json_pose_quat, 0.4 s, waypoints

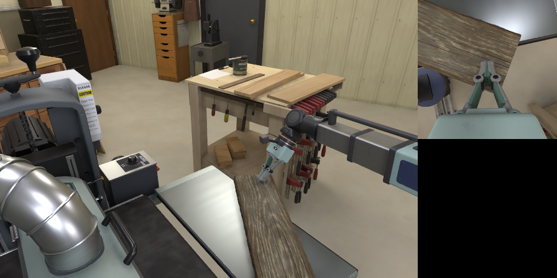R 719 46 885, 11 58 -81, 98 -18 1, 0. Base. Camera 133 688 1497, 72 -51 -47, -59 -81 -2
{"arm": {"position": [0.719, 0.046, 0.885], "rotation": [0.195, -0.731, -0.609, -0.239], "gripper": 0.000}, "base": [0.000, 0.000, 0.000]}

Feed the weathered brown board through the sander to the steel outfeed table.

{"arm": {"position": [0.670, -0.009, 0.877], "rotation": [0.192, -0.731, -0.613, -0.230]}}
